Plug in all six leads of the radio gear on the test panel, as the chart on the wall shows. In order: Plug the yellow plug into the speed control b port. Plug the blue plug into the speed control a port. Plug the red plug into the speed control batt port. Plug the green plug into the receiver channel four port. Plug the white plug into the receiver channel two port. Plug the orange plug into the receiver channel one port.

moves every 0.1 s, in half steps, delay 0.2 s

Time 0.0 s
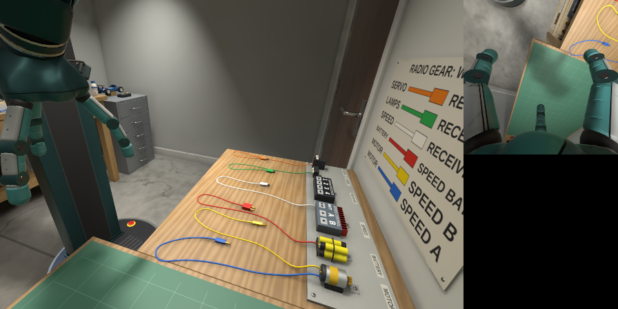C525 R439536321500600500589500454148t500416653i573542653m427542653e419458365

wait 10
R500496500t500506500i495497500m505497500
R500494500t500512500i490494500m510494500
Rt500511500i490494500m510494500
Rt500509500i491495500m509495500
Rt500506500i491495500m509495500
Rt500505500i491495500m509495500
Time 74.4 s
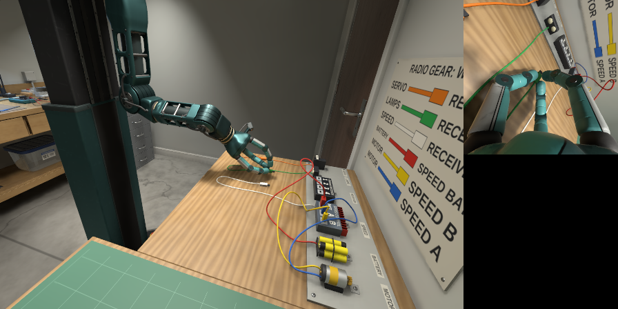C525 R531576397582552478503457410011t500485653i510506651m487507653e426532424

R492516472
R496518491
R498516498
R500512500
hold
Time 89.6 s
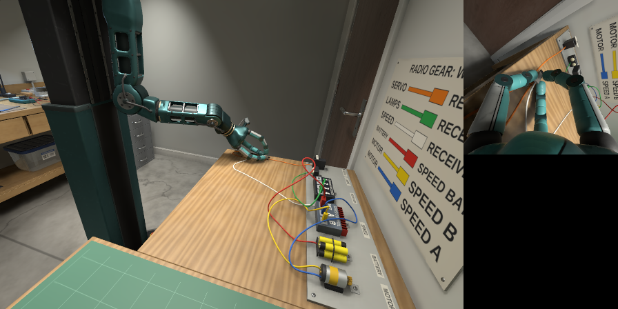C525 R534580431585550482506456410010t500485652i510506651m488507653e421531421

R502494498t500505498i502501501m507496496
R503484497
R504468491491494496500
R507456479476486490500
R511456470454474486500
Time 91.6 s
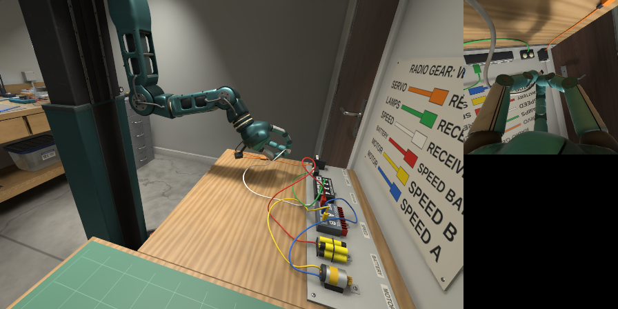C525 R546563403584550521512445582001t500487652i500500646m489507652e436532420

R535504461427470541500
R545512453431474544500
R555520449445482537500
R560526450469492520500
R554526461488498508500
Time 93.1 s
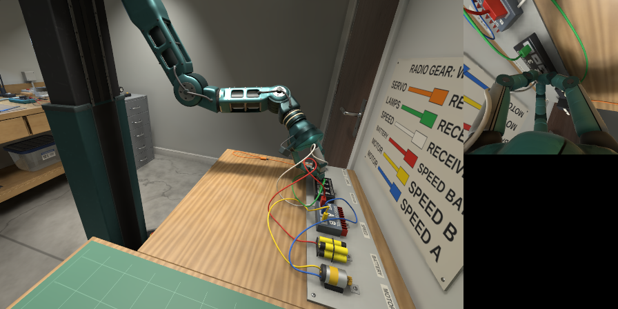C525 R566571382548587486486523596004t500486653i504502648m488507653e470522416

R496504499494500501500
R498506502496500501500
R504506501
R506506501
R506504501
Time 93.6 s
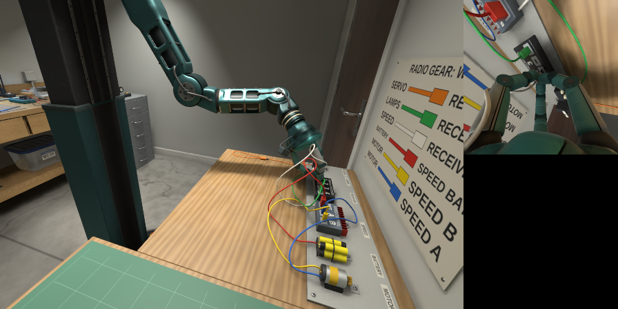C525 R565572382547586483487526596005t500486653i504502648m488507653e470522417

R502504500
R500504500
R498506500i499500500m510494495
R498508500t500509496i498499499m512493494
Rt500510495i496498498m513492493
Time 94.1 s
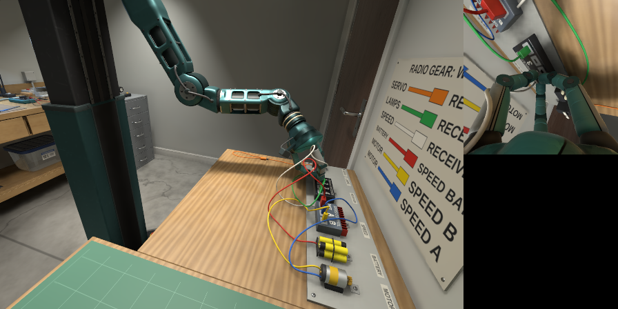C525 R566573383548586483487526596005t500486653i504502648m488507653e471522417

Rt500512495i495497497m515491492
Rt500513493i494497496m516491490
Rt500514493i494496496m518490489
hold
hold
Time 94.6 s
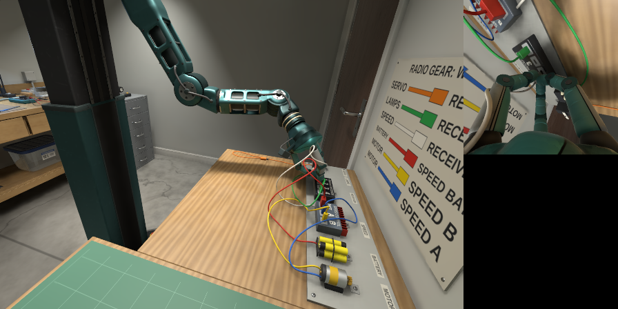C525 R566573383548586483487526596001t500487652i500500646m489507653e471522417

R500508498
R500512498
R498514498
R498518498500500502500
R498520498
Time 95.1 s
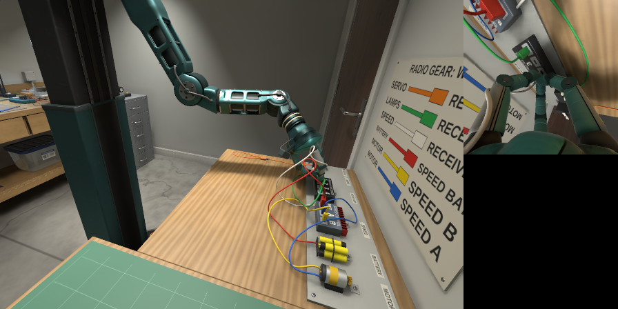C525 R566573382548586483487526596001t500487652i500500646m489507653e471522417

R500520498
R498522498
R501520496
hold
hold
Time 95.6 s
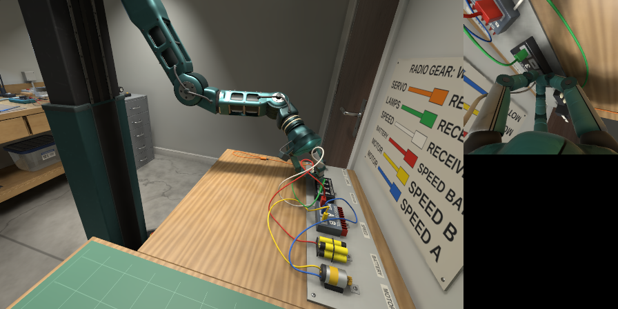C525 R566575382549586483487527595001t500487652i500500646m489507652e471522417

hold
R499508496
R499500496
Rt500509495i500500499m513493492
Rt500501498i509505503m503498497
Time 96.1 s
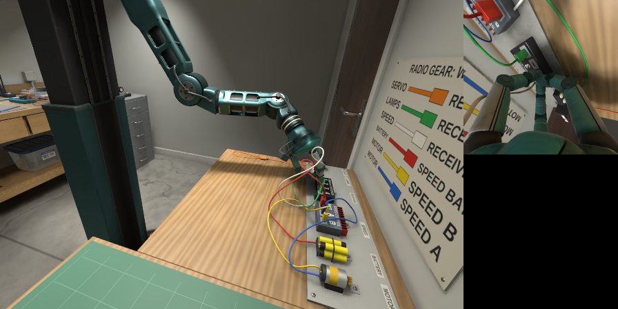C525 R566575382548586483486526596001t500487652i500500647m489507653e471522417

R498502498t500496500i515509506m497502500
Rt500495500i514508506m496502500
Rt500495501m496502500
R500498500t500498500
R491494504
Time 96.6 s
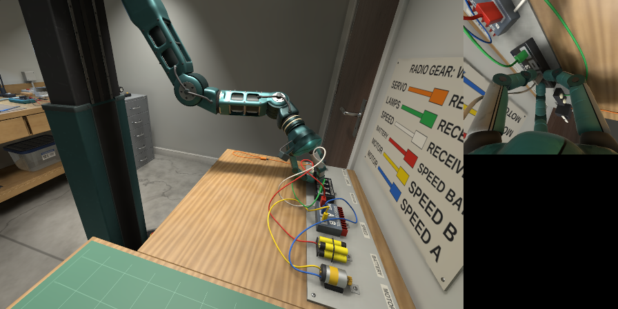C525 R565575382547586483486526596019t500482652i514508652m484509652e471522416

R477488511t500501500m501500500
R458478523502500498500
R441468536508502494500
R432468546530510478500
R436474549553520463500
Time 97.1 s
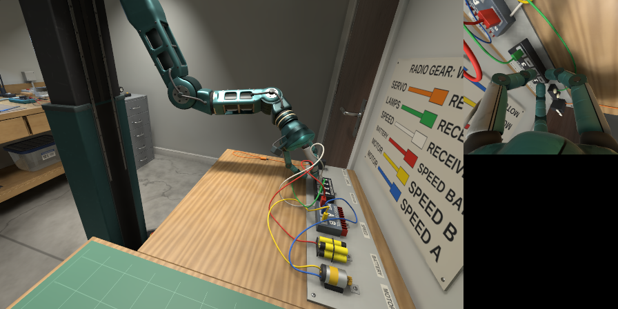C525 R557570386549586485488524596020t500482652i515509653m484509652e461526418

R445480545567526456500
R454488541574530455500
R461492538575532457500
R463494539576534462500
R462496543577538468500
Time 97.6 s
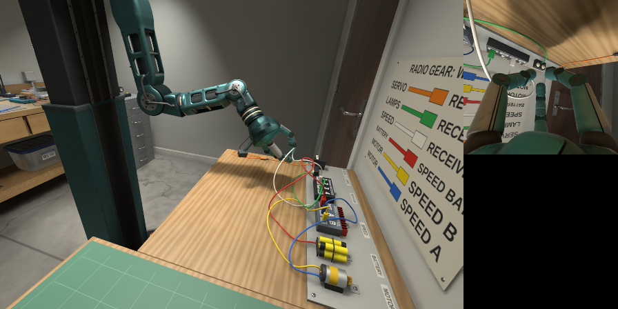C525 R545565398575565511508474596019t500482652i515509653m484509652e441531420

R461500545580540473500
R465502545579540477500
R468504544580542481500
R470506544579542485500
R471508547580544489500
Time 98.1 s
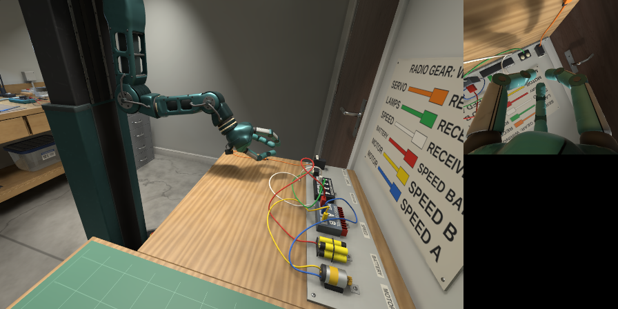C525 R535563411595529512521412542019t500482652i515509653m484509652e420531423

R473508547581544496500
R473510545582544500500
R478512542581544506500
R481514539582542510500
R485516540581542514500
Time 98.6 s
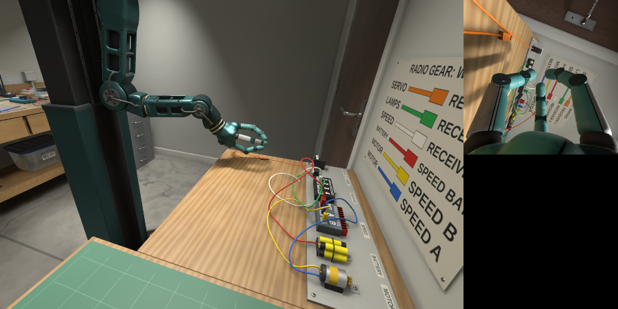C525 R529565421597523491520407470019t500482652i515509653m484509652e411529422

R487522538578540518500
R494530536566532517500
R499536531552524516500
R506534520528514510500
R511526507
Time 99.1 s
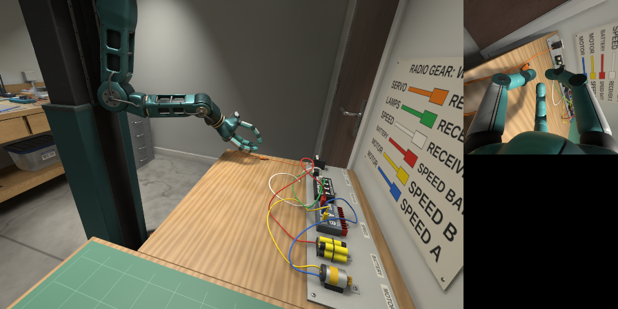C525 R525573432586548481507453412019t500482652i515509653m484509652e412530419

R508516500
hold
R500500500
hold
hold
R506504499
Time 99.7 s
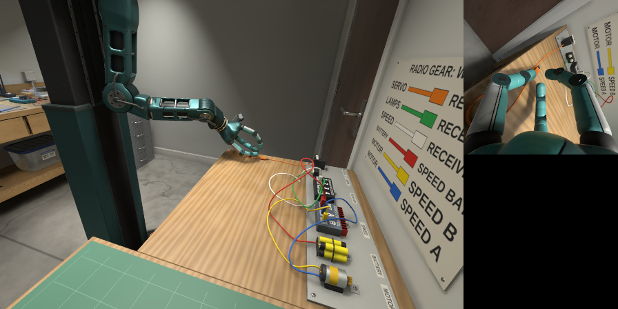C525 R527577432584550481506456410019t500482652i515509653m484509652e414530419

R513510497
R520520494502500500500
R524524493
R521520497500502498500
R513514499t500503500i497499500m502499500
R504508499500500500500t500504500i496497500m504498500
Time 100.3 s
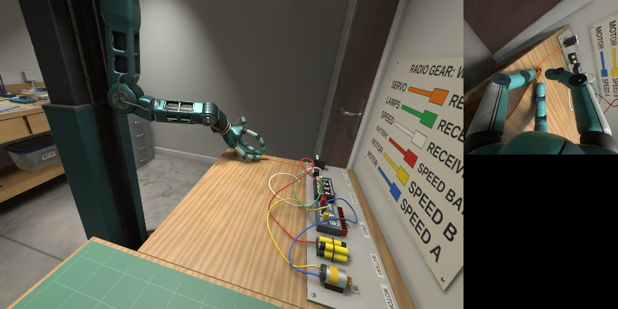C525 R531580432584550482506457410019t500482652i515509653m484509652e419531420

Rt500504501
Rt500501500i498499499m501500500
Rt500502499i497499499m502499499
R500502500t500502499m503498499
R500496500
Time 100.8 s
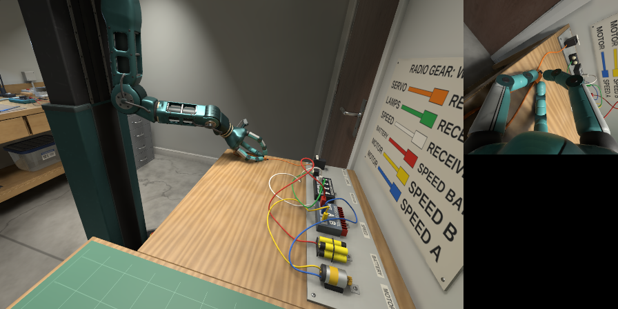C525 R532582431585550481505457410012t500486653i511506652m487508652e420531420

R500490500
R506484499500502500500
R523480499499508506500
R544480498496518509500
R564486496493536513500
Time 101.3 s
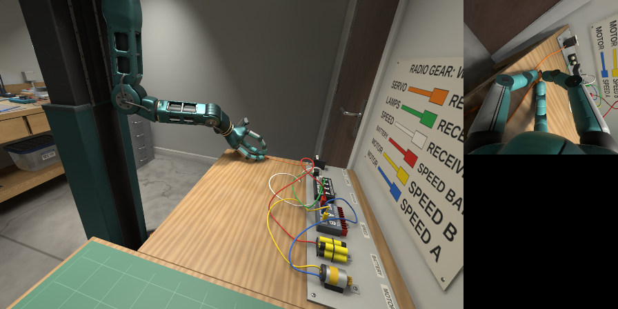C525 R533580431584550481505457410010t500486653i509505652m487507653e420531420

R581492494493552515500
R592494494494556509500
R595496495496554499500
R594500492500548490500
R592502492504540482500
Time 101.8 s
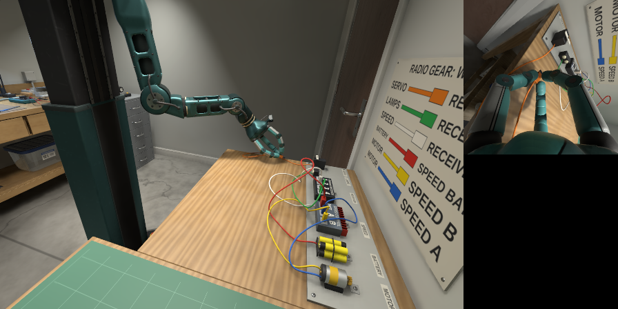C525 R550577429568556452479451415010t500486653i509505652m487507653e444531425

R577506493505526485500
R561510493504514491500
R536516494
R515516497
R502516498
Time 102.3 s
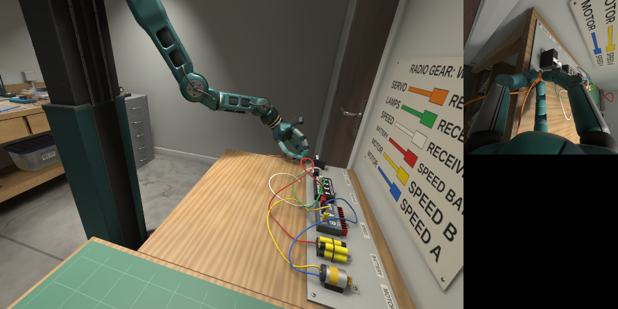C525 R573578426555550433449457426010t500486653i509505652m487507653e473519434

R500514500
R500508500
hold
hold
hold
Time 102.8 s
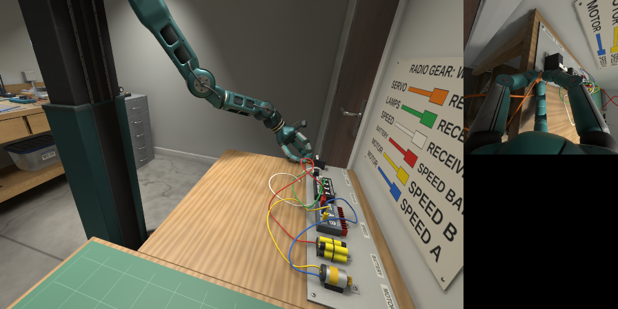C525 R574580426555550433449457426010t500486653i509505652m487507653e475518434

hold
hold
hold
hold
hold
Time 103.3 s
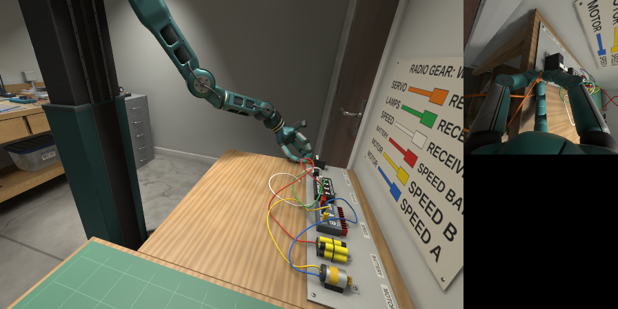C525 R574581426555550433449457426010t500486653i509505652m487507653e475518434

R500506500t500503499i498499499m504498498
R500508500t500507497i493496497m509495496
Rt500511495i488493493m514492492
R498504500t500513493i487493492m517490490
R494496501
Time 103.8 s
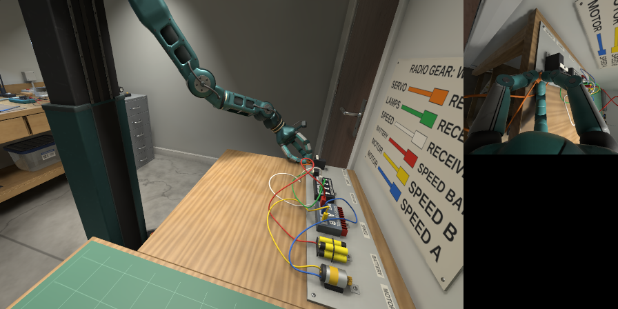C525 R574581426555550433449457426008t500487652i507504651m487507652e475518434

R486482499498498502500m517490490
R474458496484490500500t500511495i498499499m515492492
R463440490467480501500t500509496i500500499m512493494
R461440483444468504500t500510495i499499499m513493493
R466450480426458508500t500511494i497498498m515492491
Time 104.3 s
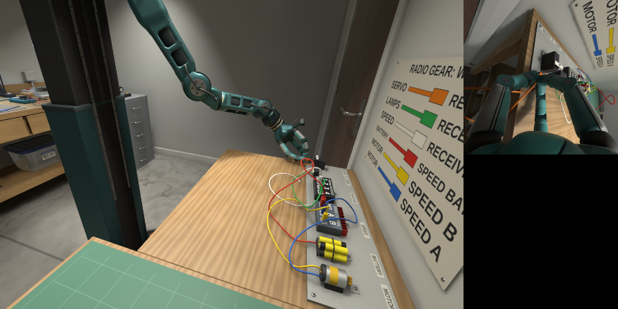C525 R571577426557548433452453426002t500487652i500500646m488507652e469522433

R472462479418454510500t500513493i496497497m516491490
R478468479417454514500i495497497m517490490
R479472475416454518500t500511495i498499499m514492492
R479474473418454520500t500509496i499500500m512493494
R480476471417456522500
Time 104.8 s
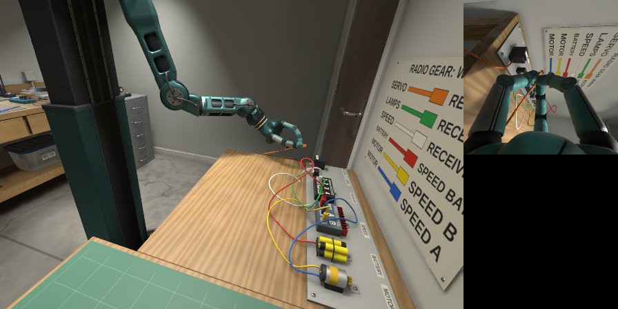C525 R563562421582509443484409463002t500487652i499500646m488507652e449529427

R482476471418456527500
R484480472419458531500t500506497i503502502m508495496
R486484470420458535500t500507496i503502501m509495495
R489488469421460540500t500509496i501500500m511494494
R491492469423462542500t500510495i498499498m512493493
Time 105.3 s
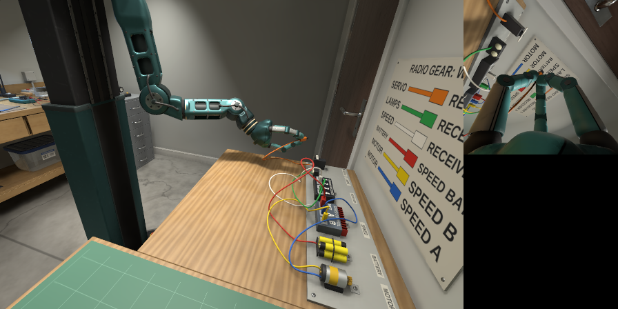C525 R559557415597500476507404527002t500487653i500500647m488507653e439531423

R494496470424462544500t500511495i496498498m514492492
R497498469425464549500t500513494i495497497m515491491
R501502469428466554500t500514493i494497496m517490490
R503506470430466558500
R507510471431468560500
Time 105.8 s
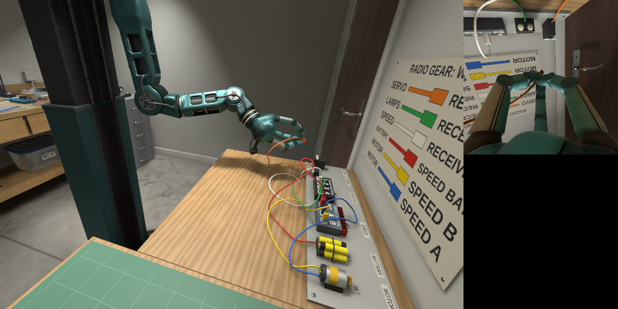C525 R556556406593537501516457589002t500487652i500500646m488507652e441531421

R511516468435470563500
R518526465438472564500
R526536459445476561500
R539544455464484543500
R548546458483492521500
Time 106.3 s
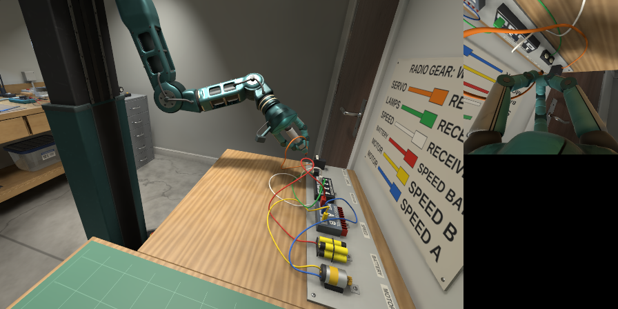C525 R558560398563577491498513599002t500487652i499500646m488507652e455528421

R542538470494498507500
R528522484
R513510495
Rt500512494i498499498m515491491
Rt500510495i499500500m512493493
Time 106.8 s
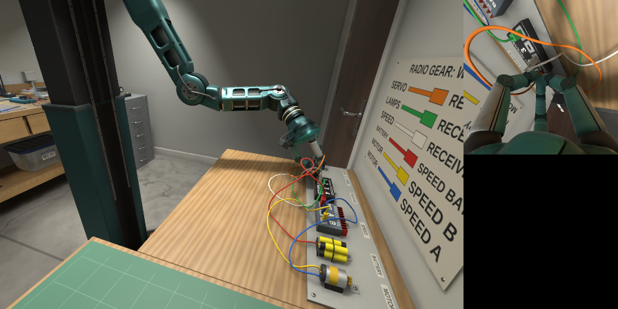C525 R567571389547586481486529595002t500487652i499500646m488507652e472521420

hold
Rt500508497i502501502m510494495
Rt500507497i503502502m508495496
hold
hold
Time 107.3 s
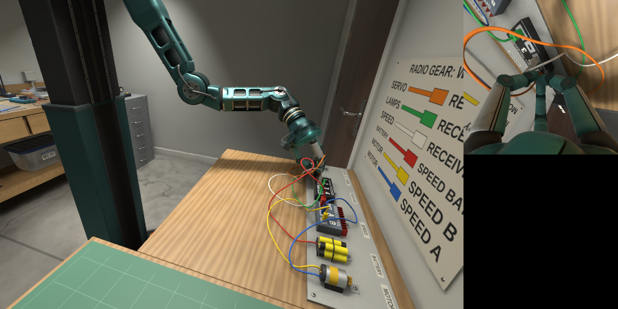C525 R568571389547586481486529595002t500487653i500500647m488507653e472521420

R497500497498498498500
R493502496497496497500
R495506497497496497500
R502506498
R506506501
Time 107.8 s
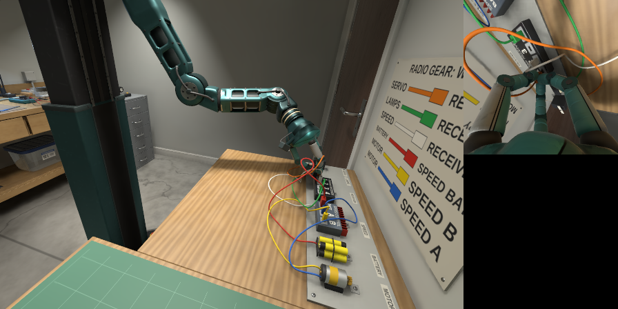C525 R567571388549585481484531594004t500487653i502501648m488507653e470522419

R506504501
hold
R500504500
R498506500
R498508500
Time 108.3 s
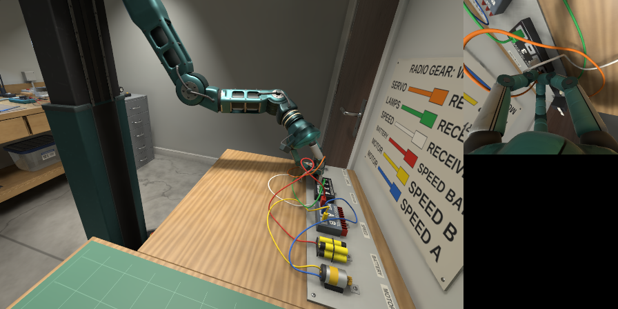C525 R568572389549585480484531594004t500487653i502501648m488507653e471522419

Rt500509496i498499499m511494494
Rt500510495i497498498m512493493
Rt500511494i496497497m514492492
Rt500513494i495497497m515491492
Rt500514493i494497496m517490490
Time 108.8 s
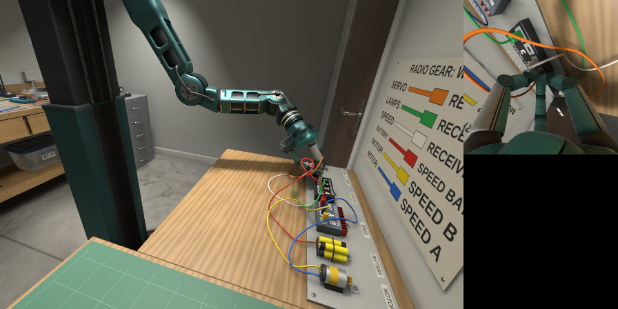C525 R567573389550585480484531594002t500487653i501501648m488507652e471522419

Ri494497496
hold
hold
R500508500496500501500
R502510500493500503500
R502514502491500504500
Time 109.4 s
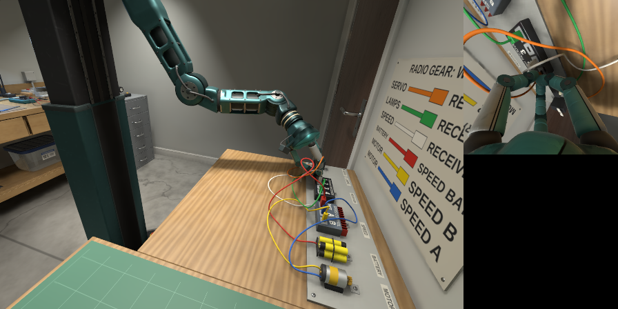C525 R567573389550584479484532593002t500487652i499500647m488507652e471522420

R500516502490500506500
R500518500493500505500
R500520498
R499522496
R499524496503500503500
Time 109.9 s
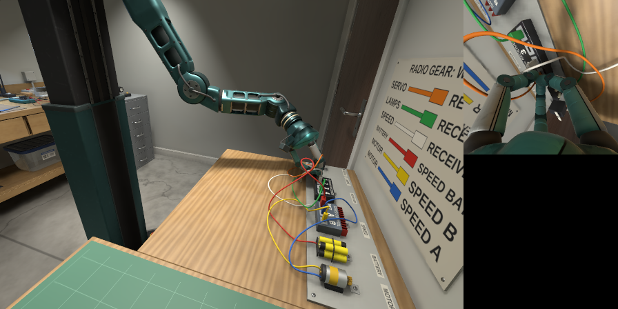C525 R568574389548583474484538591002t500487652i499500647m488507652e472521421

R499518496
hold
hold
hold
hold
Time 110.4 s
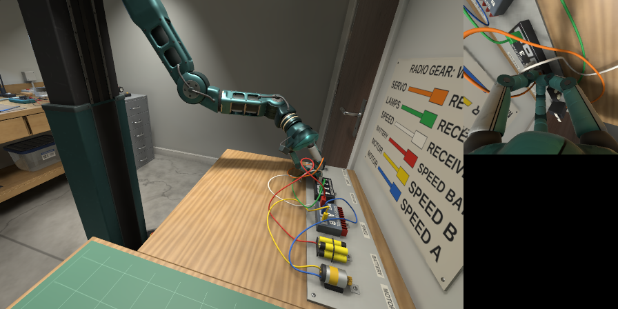C525 R567575389549584475484537592002t500487652i499500646m488507652e472521421

R498516498
R500508498t500512494i497498498m515491491
R500500500t500506497i504503502m508495496
R500500502t500499499i512507505m501500499
R502500502t500497500i514508506m499501500
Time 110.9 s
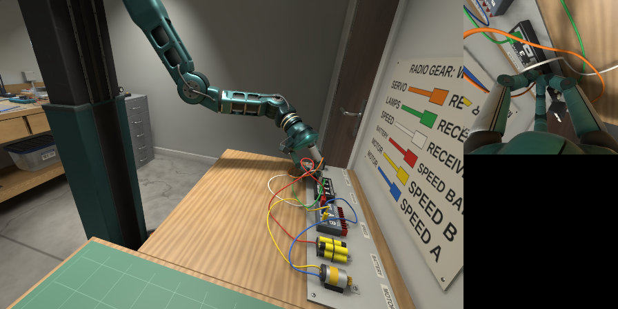C525 R567574389548584475484537592002t500487653i500500647m488507652e472521421

hold
R500498500i505503502m499501500
R500492500t500499500
R502488498502500500500
R505484495513502499500
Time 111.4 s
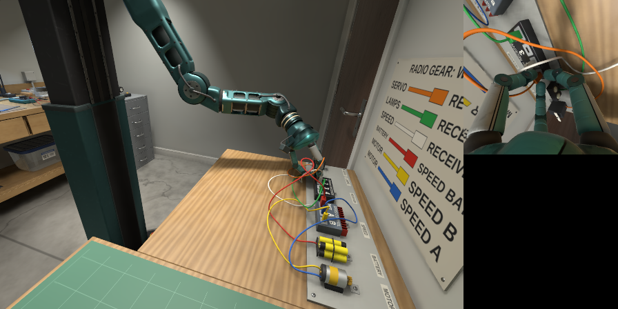C525 R567574389547584475483536592015t500484652i513508653m486508652e472521421

R507482489523502499500
R506486493518502500500t500501500
R503494497508500500500
hold
Rt500503500i497498500m502499500
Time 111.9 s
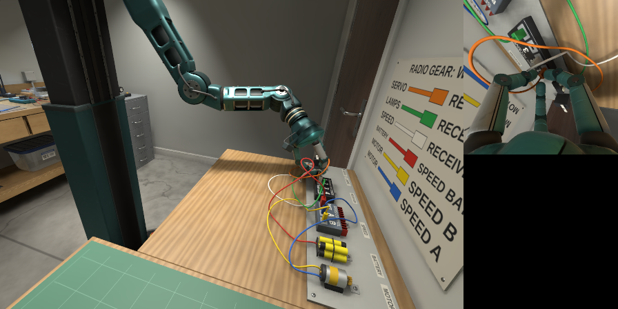C525 R569571388548587485485525596015t500484652i513508653m486508652e473521418

Rt500505500i495497500m504498500
hold
Rt500501500i498499499m501500500
R500502500t500504498i494497497m505497497
R500508500t500508496i490494494m510494494
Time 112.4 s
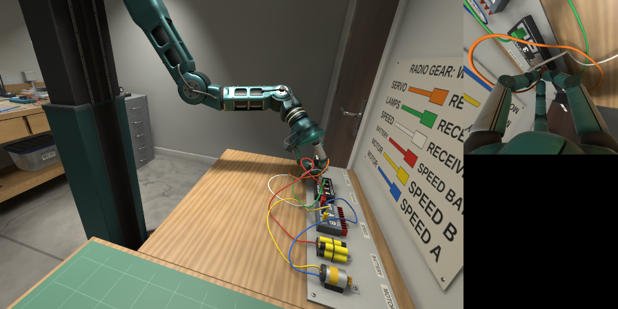C525 R569571388548587485484525596006t500489652i509505653m489506652e473521418

R500514500t500511494i486492491m514492491
R498518500t500508496i490494494m510494494
R498522500t500503499i496498498m504498498
hold
R498518500t500503499
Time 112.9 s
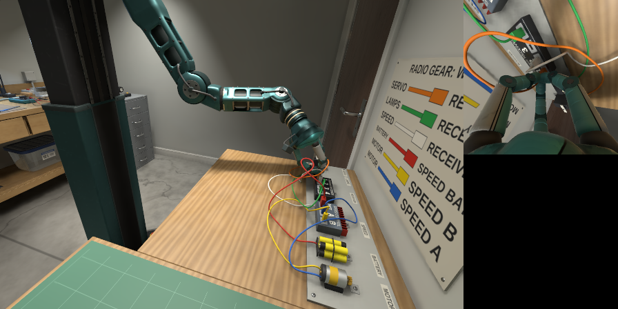C525 R569572388549586485485526595000t500492651i505503650m492505650e473520418

R498508500
R498498500
R498496500t500501499i500500499m502499499
Rt500496500i505503501m497502501
R500498500t500493501i508505502m494503502
